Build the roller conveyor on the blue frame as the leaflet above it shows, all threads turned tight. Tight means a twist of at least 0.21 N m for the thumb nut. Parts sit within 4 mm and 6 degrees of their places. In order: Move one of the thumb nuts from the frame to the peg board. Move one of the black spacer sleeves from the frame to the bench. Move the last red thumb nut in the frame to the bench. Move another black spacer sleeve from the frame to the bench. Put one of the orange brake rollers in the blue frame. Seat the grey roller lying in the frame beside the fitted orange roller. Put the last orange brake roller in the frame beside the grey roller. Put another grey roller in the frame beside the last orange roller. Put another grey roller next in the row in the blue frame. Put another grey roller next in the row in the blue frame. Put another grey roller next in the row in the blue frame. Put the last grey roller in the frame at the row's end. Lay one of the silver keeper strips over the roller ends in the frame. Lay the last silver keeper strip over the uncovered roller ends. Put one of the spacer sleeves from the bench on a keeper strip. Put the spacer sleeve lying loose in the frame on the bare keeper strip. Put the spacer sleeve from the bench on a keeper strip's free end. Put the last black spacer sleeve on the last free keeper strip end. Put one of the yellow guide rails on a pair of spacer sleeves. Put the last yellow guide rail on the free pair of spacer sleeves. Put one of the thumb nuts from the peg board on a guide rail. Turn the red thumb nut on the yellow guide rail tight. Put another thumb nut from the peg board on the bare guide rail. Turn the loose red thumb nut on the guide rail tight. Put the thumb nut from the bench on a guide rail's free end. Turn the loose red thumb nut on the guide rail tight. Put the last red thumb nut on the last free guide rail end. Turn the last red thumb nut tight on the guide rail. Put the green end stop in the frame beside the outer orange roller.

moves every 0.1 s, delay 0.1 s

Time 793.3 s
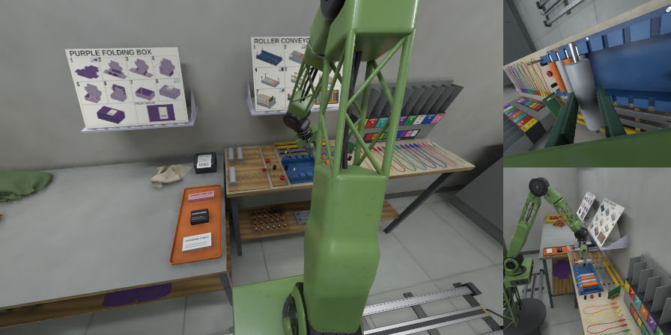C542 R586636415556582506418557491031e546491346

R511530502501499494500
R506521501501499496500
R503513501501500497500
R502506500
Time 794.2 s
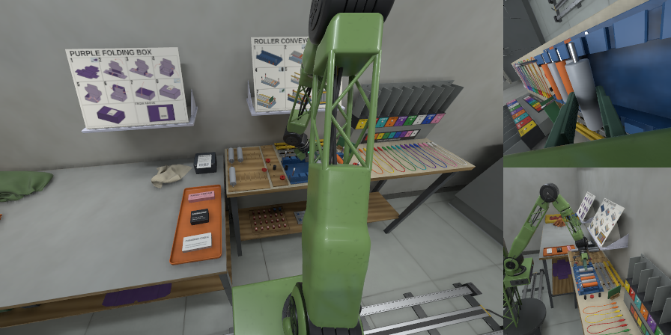C542 R591648416564577507424564492031e547497356

hold
R500507499499500500500
R500514499
R500516500
R500512499
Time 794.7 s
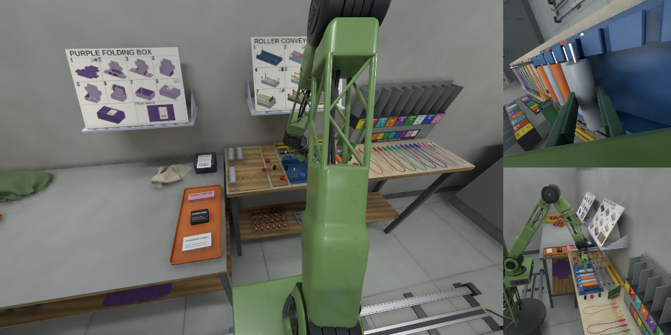C542 R591652415564577507424564491031e547500360

R500508499
R500506500
hold
hold
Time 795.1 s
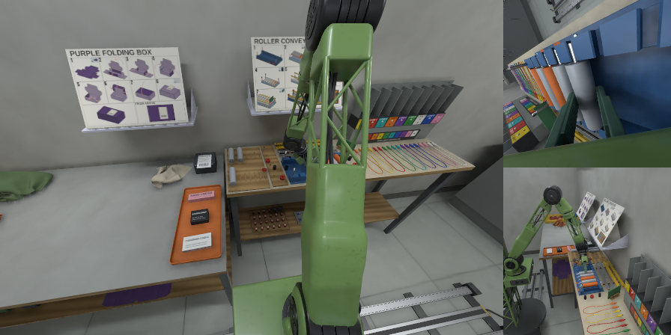C542 R591655415564577507424564491031e547502362

hold
hold
R500500500
hold
hold
R499501500
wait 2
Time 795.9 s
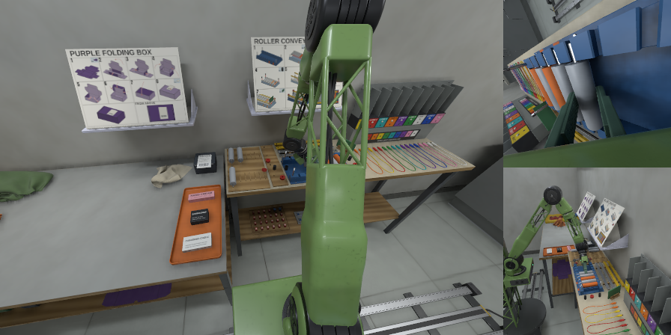C542 R591655415564576507424564491031e547502363

R500501500499500500511
hold
hold
hold
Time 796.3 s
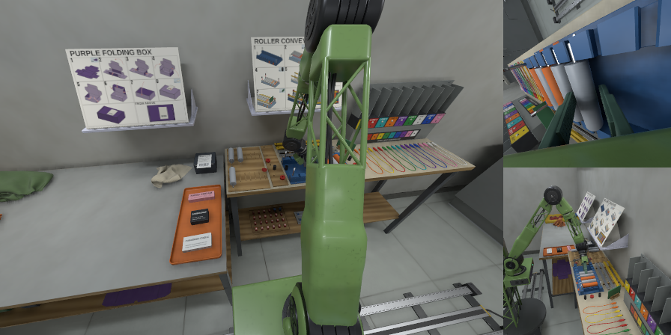C542 R591655415564576506424564491042e547502363

R497495500
R491487499
R483484490500500501500
R475487478500500504500
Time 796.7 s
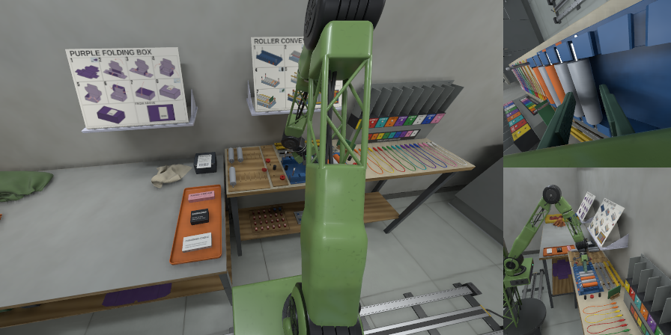C542 R587651414564577506424564491042e544499359

R465492475500501506500
R455496482499501506500
R447500493498500507500
R445500500499500507500
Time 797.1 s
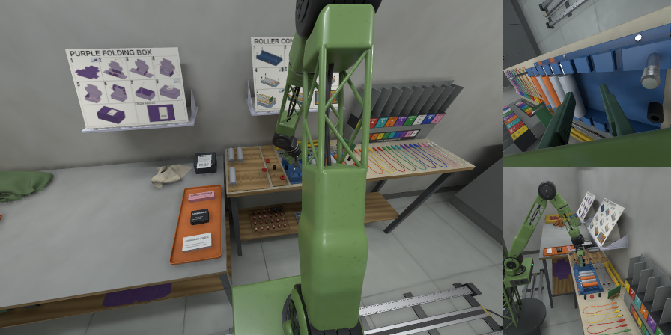C542 R568649407557582505418557491042e535494351

R445499504499500507500
R444499505499500507500
R444499506499500507500
R444499506499500507500
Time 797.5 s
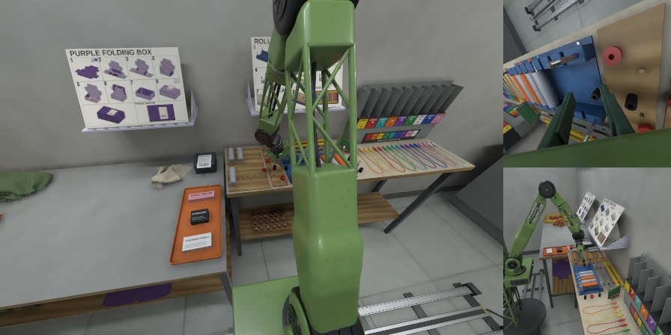C542 R544648410549587505413549490042e524493349

R444499506499500507500
R444499505499501507500
R444499506499501507500
R445499506499500507500
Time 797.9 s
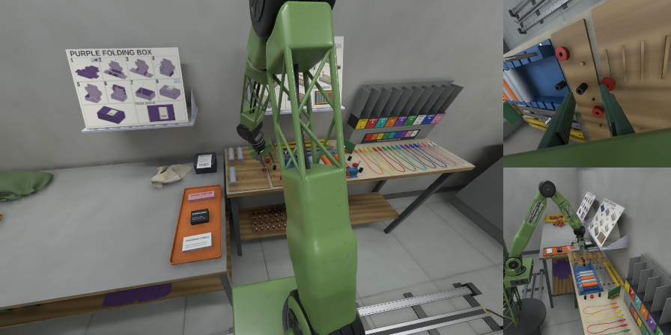C542 R520648413540592503409540491042e514494348

R446499509499500508500
R447499516499500508500
R452500525499500508500
R460500535499500508500
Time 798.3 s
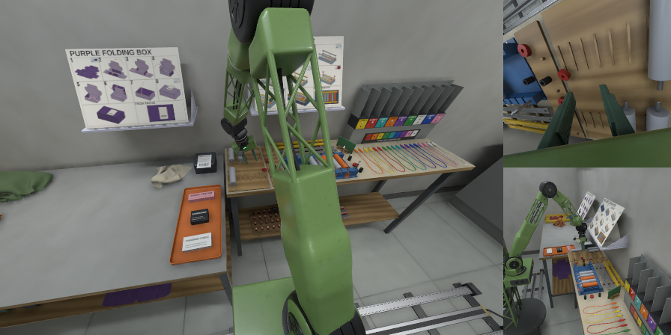C542 R498647420530595502405530490042e505497350

R469500542499500507500
R476501543500500506500
R482501539500500506500
R487501533500500505500
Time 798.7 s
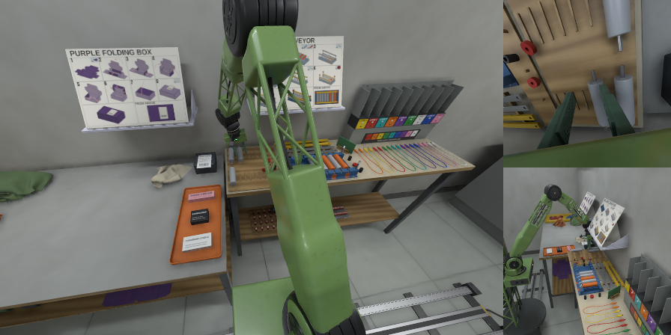C542 R487647437521598501403521490042e503504359

R491500524500500503500
R493500516500500502500
R496500509
hold
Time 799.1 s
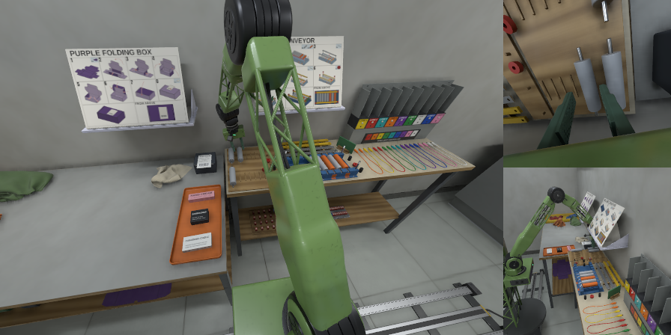C542 R484647445517598501402517490042e502508363

hold
hold
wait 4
R501510502
R502520503
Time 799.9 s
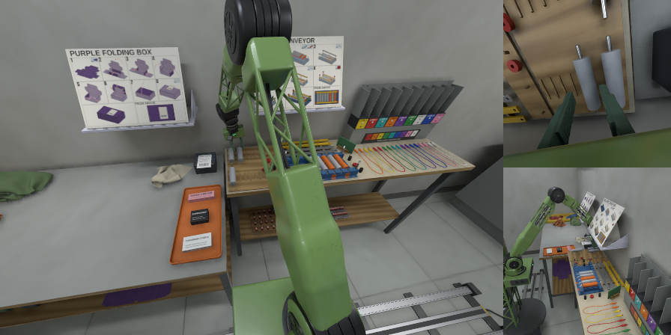C542 R485647445517598501402517490042e502508364

R503525503
R503521501
R502515500501500501500
R501511500
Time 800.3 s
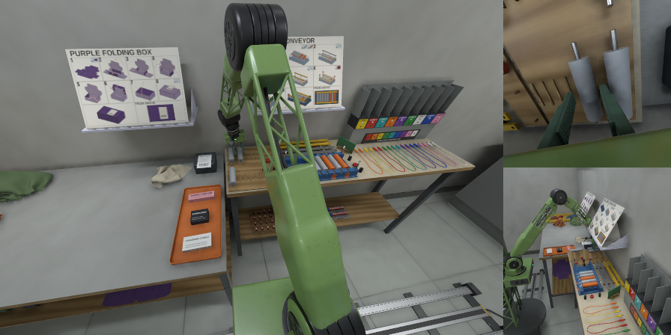C542 R486657446517598501402517490042e502512369

hold
hold
hold
hold
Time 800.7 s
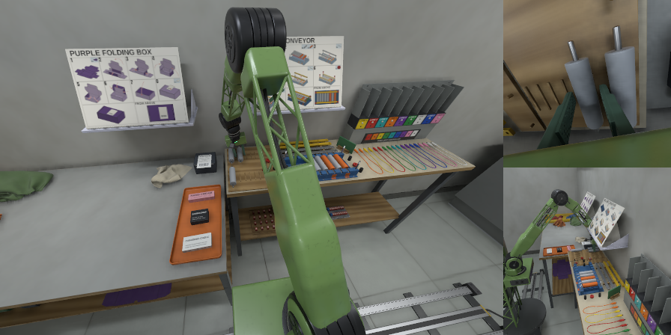C542 R486659446517599502402517490042e502513370

hold
R500500500500500500480
hold
hold
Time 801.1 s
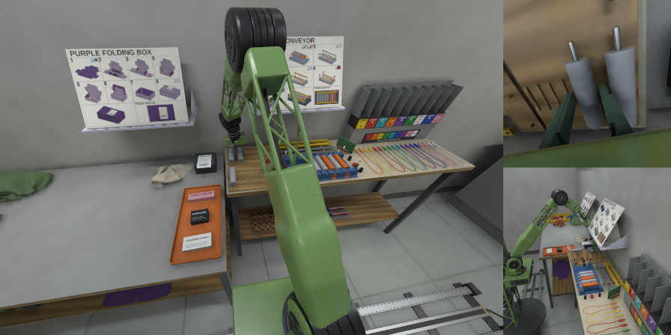C542 R486659446517599502402517490031e502513370

hold
hold
hold
R500494498
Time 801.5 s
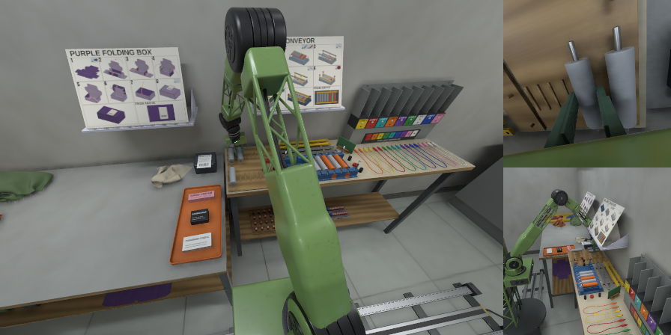C542 R486659446517599502402517490031e502513370

R501483496500500499500
R506473488500500498500
R512469475500500496500
R516467464501500494500
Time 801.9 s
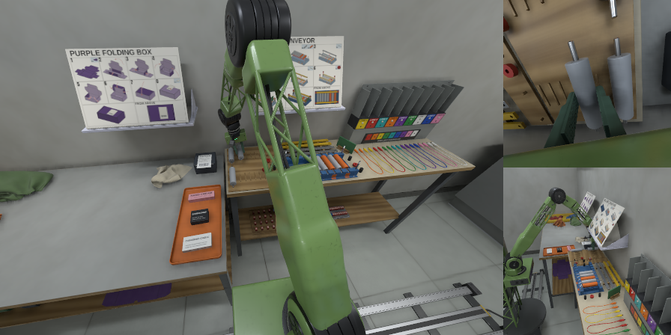C542 R488649440520598502402520490031e503506361

R517467460501500494500
R519468461500500494500
R524468463500500493500
R532473469501500492500
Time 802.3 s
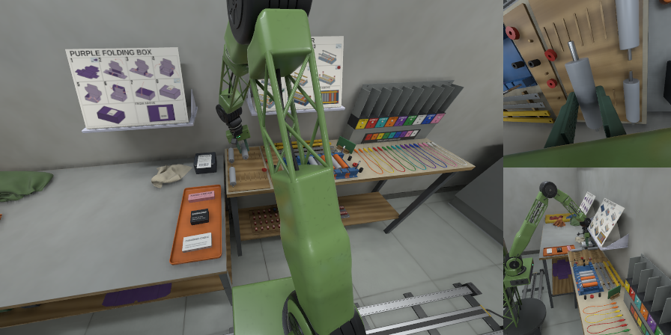C542 R496635424529596503405529491031e507493345

R543481478501500492500
R551491488500500493500
R554497496500500493500
R555501501501500493500
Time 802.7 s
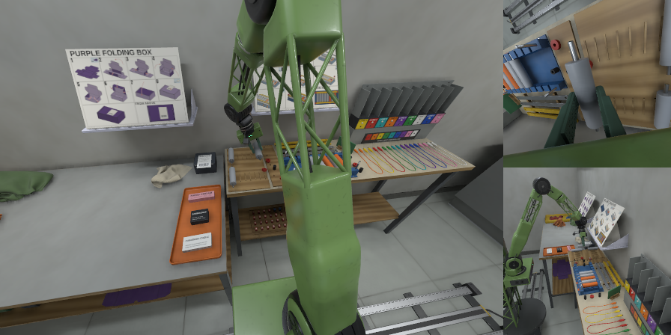C542 R517630417538592504408539491031e516488338

R556502503501500493500
R556502503501500493500
R556502503501500493500
R556501503501499493500
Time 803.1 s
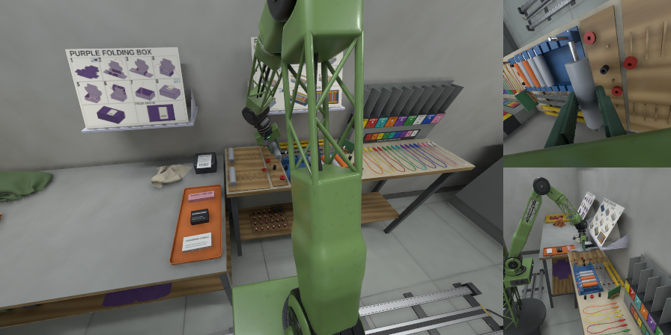C542 R541631417547588505412547491031e525488340

R556502504501499494500
R555504503501500493500
R554508502501500493500
R549515500501500493500
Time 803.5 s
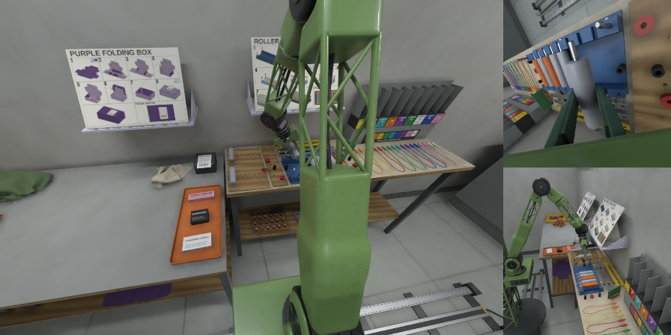C542 R564633417555583506417555491031e534489343

R542523498501500493500
R531527498501500494500
R522526498501500495500
R513521497
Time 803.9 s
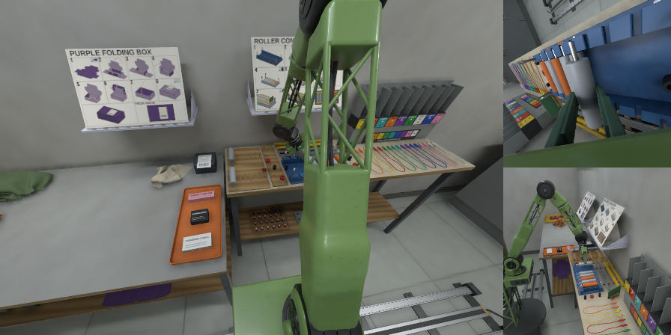C542 R579643416562578507422562492031e540494352

R507515498500500498500
R504508498
R502503500
hold
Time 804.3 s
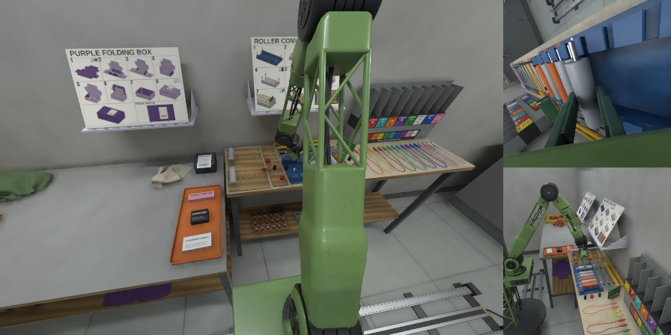C542 R581648415563577507423564492031e541497356

hold
hold
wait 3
R500509500
R500518500
